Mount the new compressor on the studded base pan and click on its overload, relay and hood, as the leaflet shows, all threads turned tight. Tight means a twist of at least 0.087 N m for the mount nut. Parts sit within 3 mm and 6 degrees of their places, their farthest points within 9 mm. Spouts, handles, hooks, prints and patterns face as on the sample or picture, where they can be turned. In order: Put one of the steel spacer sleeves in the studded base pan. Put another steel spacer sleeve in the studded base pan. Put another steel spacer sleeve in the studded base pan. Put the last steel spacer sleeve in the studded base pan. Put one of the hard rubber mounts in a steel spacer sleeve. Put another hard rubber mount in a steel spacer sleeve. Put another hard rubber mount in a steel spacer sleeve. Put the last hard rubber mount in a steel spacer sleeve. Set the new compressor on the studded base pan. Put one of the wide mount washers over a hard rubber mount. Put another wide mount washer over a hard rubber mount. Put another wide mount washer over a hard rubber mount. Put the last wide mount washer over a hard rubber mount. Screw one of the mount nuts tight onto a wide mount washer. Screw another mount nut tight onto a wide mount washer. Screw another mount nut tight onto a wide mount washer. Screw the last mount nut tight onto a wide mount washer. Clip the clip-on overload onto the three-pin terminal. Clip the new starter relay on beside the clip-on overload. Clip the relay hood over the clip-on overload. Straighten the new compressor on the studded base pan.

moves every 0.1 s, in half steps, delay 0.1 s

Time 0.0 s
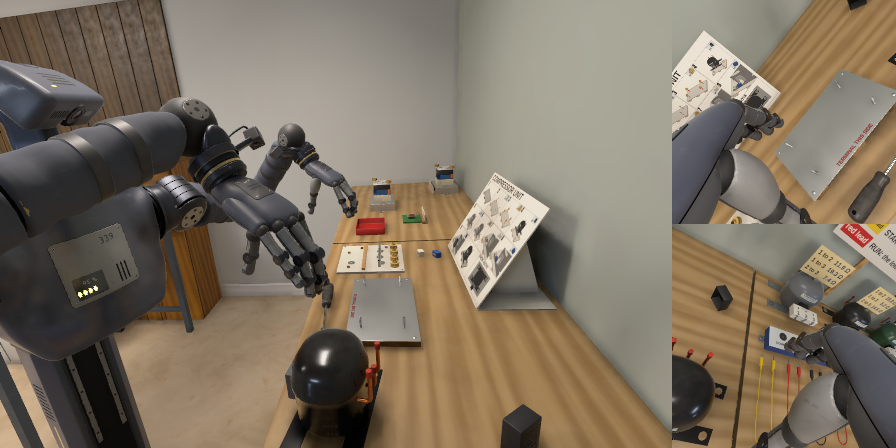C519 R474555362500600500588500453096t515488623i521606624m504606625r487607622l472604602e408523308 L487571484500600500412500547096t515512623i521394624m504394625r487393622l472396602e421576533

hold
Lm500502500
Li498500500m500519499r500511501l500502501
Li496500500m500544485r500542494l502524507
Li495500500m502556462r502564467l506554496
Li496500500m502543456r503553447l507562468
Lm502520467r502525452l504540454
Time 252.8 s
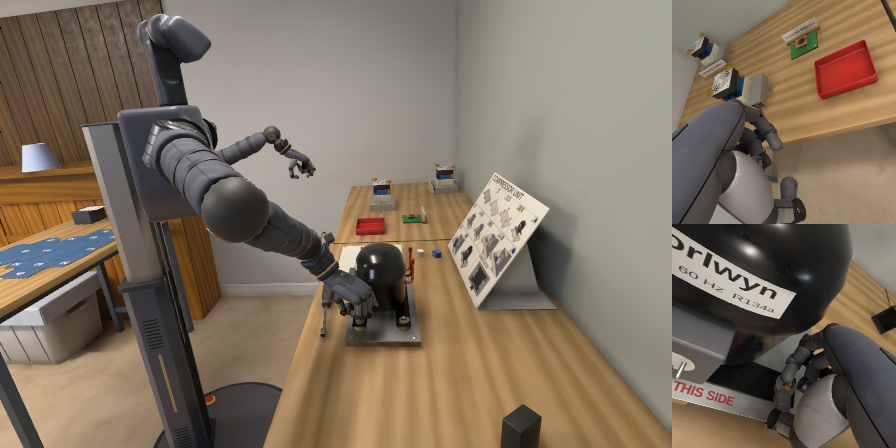C519 R501626436500600500594500466001t518535607i519559608m506543574r490540566l479539559e456535377 L456579638500600500403500476017t517476607i517430608m506457574r490460566l479461559e357555623

R523498535 L501496494
R501500549t501500500 L503502504
R479500539
R472500498t506502499 L499504506
R475500459t501501500
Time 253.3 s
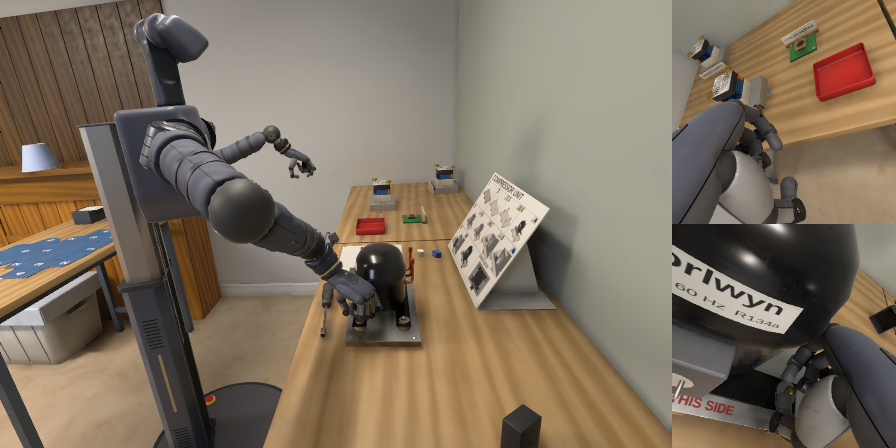C519 R500626440500600500594500465002t517534607i518559608m506543574r490540566l479539560e459537380 L457579637500600500403500476017t517476607i517430608m506457574r490460566l479461559e357555623

R499500451
R518504453t499500500 L499496493
R525502485
R523498535e537508529 L502496496
R500500551e535512528 L503502504
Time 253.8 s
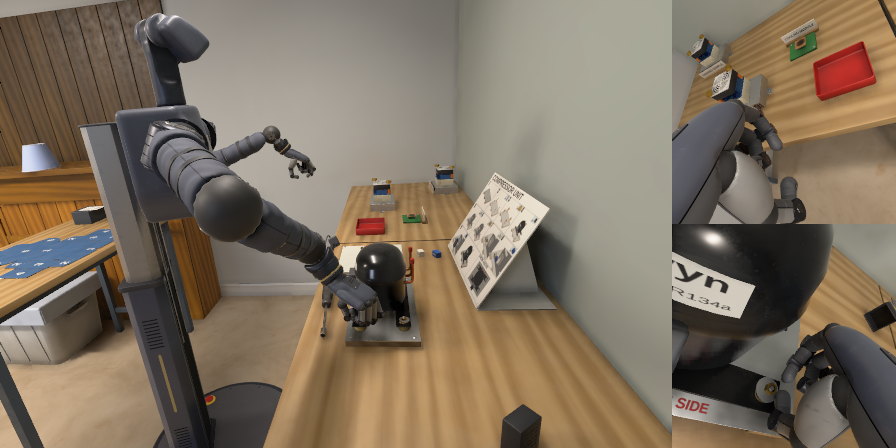C519 R502626434500600500594500465002t515534606i518559608m506543574r490540566l479539560e458536379 L456578636500600500403500477017t517476607i517430608m506457574r490460566l479461559e357555624

R479498539t505501500
R472500498t505502499 L499504506
R476500457t501501500
R500500449
R518504453 L499496493
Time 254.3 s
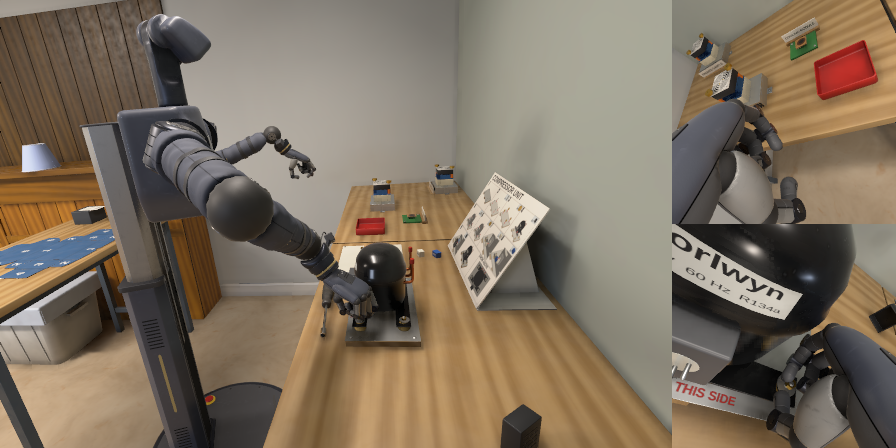C519 R500626439501600502595500467002t518535606i519560608m506543574r490540566l479539560e458536378 L456579638500600500403500476017t517476607i517430608m506457574r490460566l479461559e357555623

R525502481
R523498535 L502496492
R501500549 L501502503
R480498537
R472500498t504503499 L499504506
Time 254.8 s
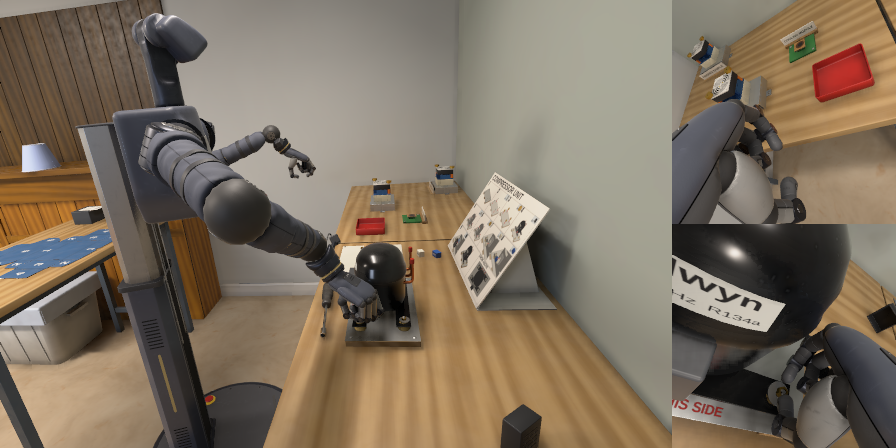C519 R501626439500600501594500465002t516534607i518559608m506543574r490540566l479539560e460538380 L456578636500600500403500477017t517476607i517430608m506457574r490460566l479461559e357555624

R476502457t501501499 L498498499
R500502449
R516504452e488482488 L499494493
R511500487
R501500521
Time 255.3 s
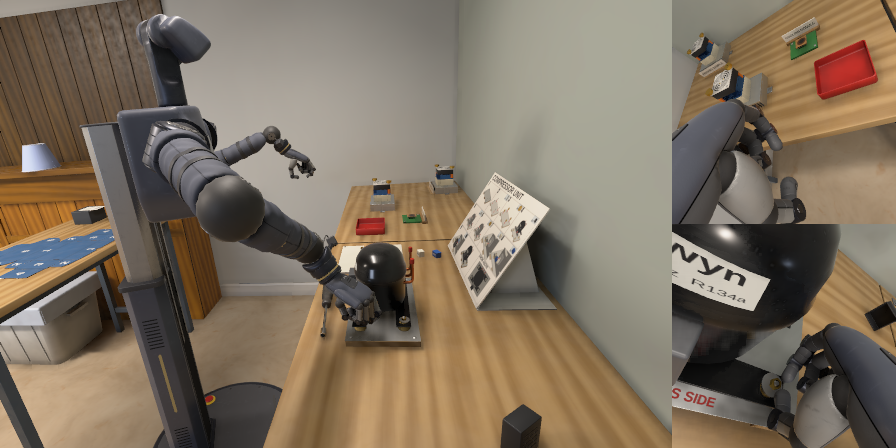C519 R501626433500600500594500465001t518535606i518559608m506543574r490540566l479539560e456535377 L456578637500600500403500476017t517476607i517430608m506457574r490460566l479461559e357555624

R497500530 L502504505
hold
hold
L496498498
hold
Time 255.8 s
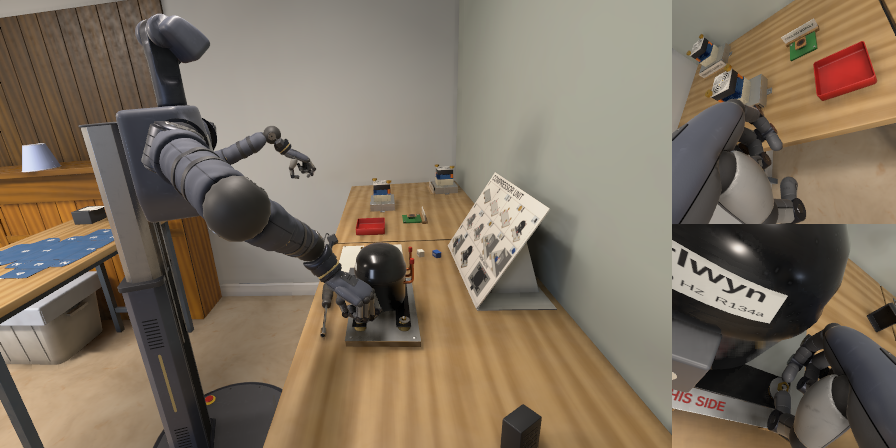C519 R501626437500600500594500465002t518535606i518560608m506543574r490540566l479539560e458536379 L456578637500600500403500476017t517476607i517430608m506457574r490460566l479461559e357555624

Rt500500501 L500500500
L503500499
L503500499
R503500499
hold
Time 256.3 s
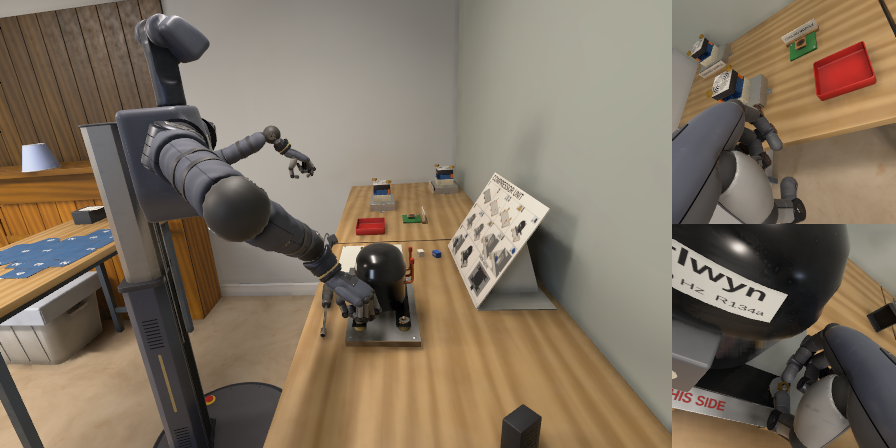C519 R501626437500600500594500465002t518534607i518559608m506543574r490540566l479539560e458536379 L456578637500600500403500476017t517476607i517430608m506457574r490460566l479461559e357555624

hold
Rt499501499
hold
R497500510
R492500525t500502499
R487500514
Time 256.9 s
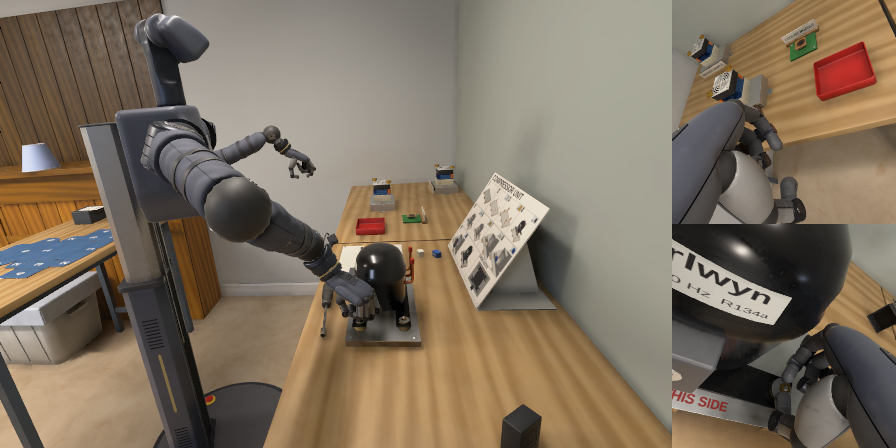C519 R500626439500600500594500465002t517535606i518560608m506543574r490540566l479539560e460537380 L456578637500600500403500476017t517476607i517430608m506457574r490460566l479461559e357555624

R480500477t501500500
R490500455
R510504456
R529500490
R534500532e535508528 L500500500
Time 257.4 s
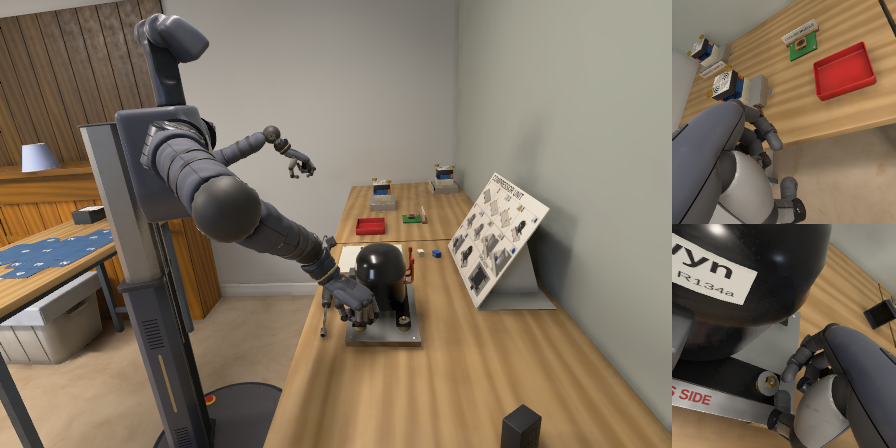C519 R501626433500600500594500465002t518535606i518560608m506543574r490540566l479539560e456535377 L456578636500600500403500476017t517476607i517430608m506457574r490460566l479461559e357555624

R515500552
R487498547
R474500523 L500504504
R472504475497500501500t505501500
R487500452t501500500
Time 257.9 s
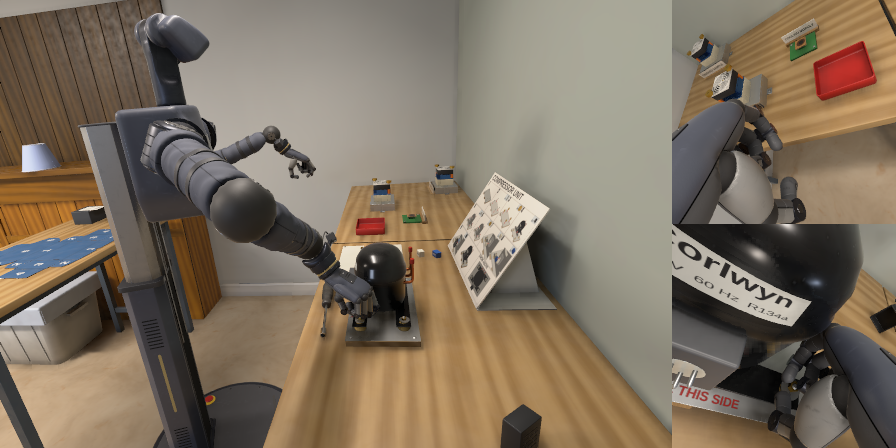C519 R500626440501600501594500466002t518534606i518560609m506543574r490540566l479539560e459537379 L456579638500600500403500476017t517476607i517430608m506457574r490460566l479461559e357555623

R510502447 L498496495
R522504464t499500500
R527500522 L501494489
R513500548 L504500500
R490498548e525510521
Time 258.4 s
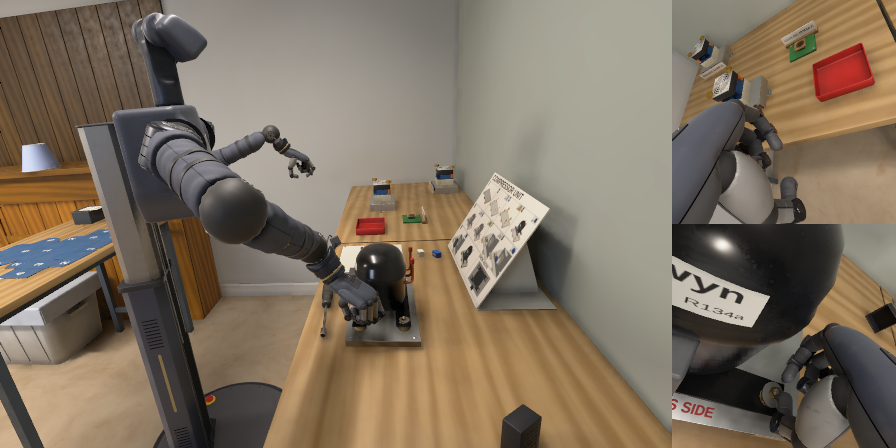C519 R502626436499600500594500465003t512534606i518559608m506543574r490540566l479539560e459537380 L456578636500600500403500477017t517476607i517430608m506457574r490460566l479461559e357555624

R475498524t507501500 L500504509
R470500475 L496502503
R487500449t501501500
R513502451t499500500 L496494494
R524502467t499500500 L500494496
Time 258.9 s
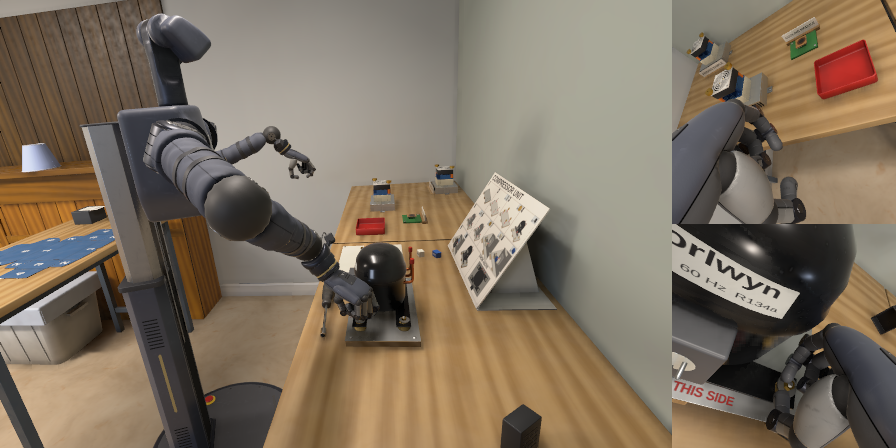C519 R501626435499600499594500466001t518535606i518559608m506543574r490540566l479539560e457535378 L456579638500600500403500476017t517476607i517430608m506457574r490460566l479461559e357555623

R527498522 L503496493
R513500548 L503502499
R488500548
R475500526t508501501 L499504506
R472502475t504501500 L500502504
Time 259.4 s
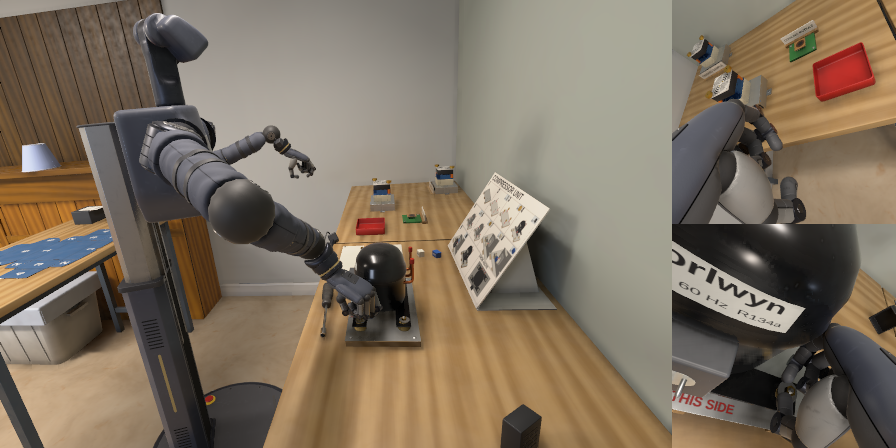C519 R500626440500600500594500466002t517534607i518559608m506543574r490540566l479539560e460538380 L456579637500600500403500476017t517476607i517430608m506457574r490460566l479461559e357555623

R488500450t501501500e469478472
R510502447e484478483
R520504472t499500500 L497494492
R530500525 L501496494
R515500552 L504502502
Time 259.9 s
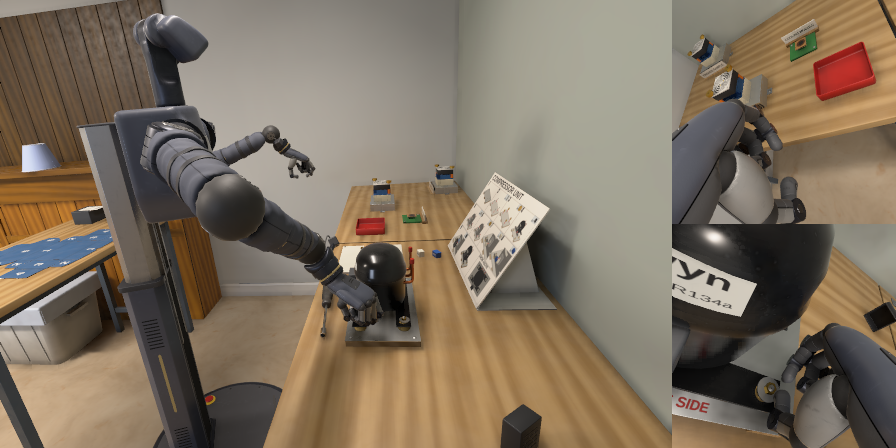C519 R503626435500600500594500465002t515534606i518559608m506543574r490540566l479539560e458535379 L456578636500600500403500476017t517476607i517430608m506457574r490460566l479461559e357555624

R488498548
R474500523t508501501 L499504506
R471502473t504501500
R487500449t501501500
R511502450 L498496495
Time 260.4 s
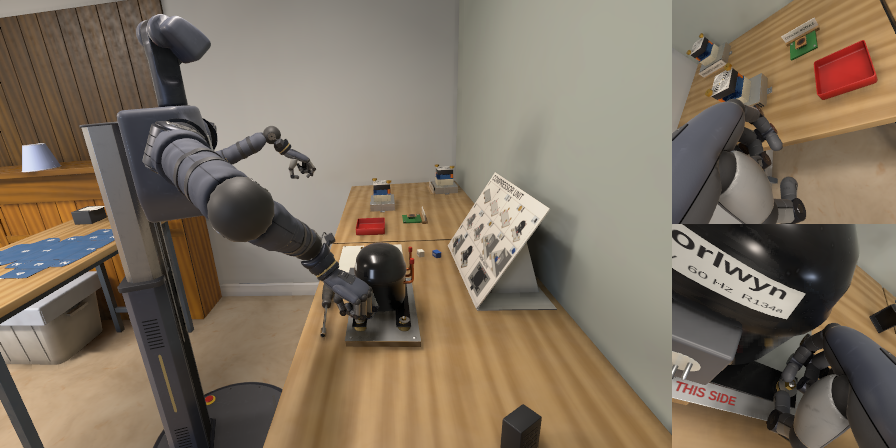C519 R499626436500600499594500466003t518534607i518561609m506543574r490540566l479539560e457536378 L456579638500600500403500476017t517476607i517430608m506457574r490460566l479461559e357555623

R527500486 L500496496
R533498533
R515500552
R487500547e524512520
R474500523e505504504 L501502503
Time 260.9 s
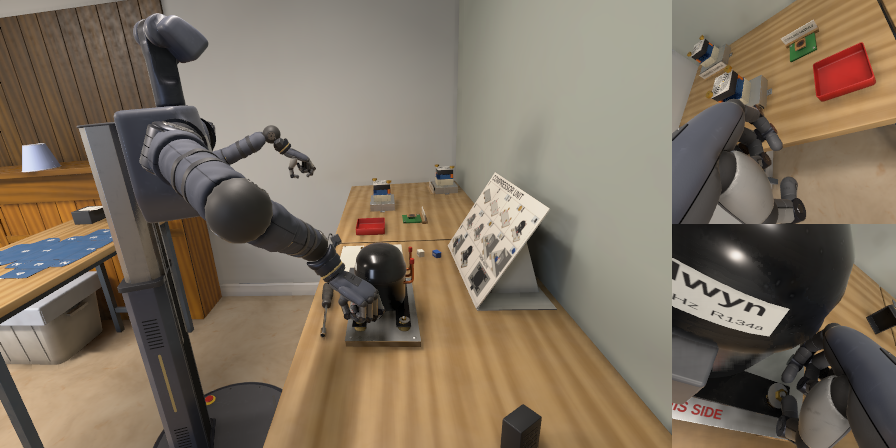C519 R501626439500600500594500465002t515534607i518559608m506543574r490540566l479539560e460537381 L456578636500600500403500477017t517476607i517430608m506457574r490460566l479461559e357555624

R470502475t504501500e476490480 L498502504
R487502452t501500500e467482471
R511502445e476482480 L498496495
R516504457
R503502490t499500499 L502494487
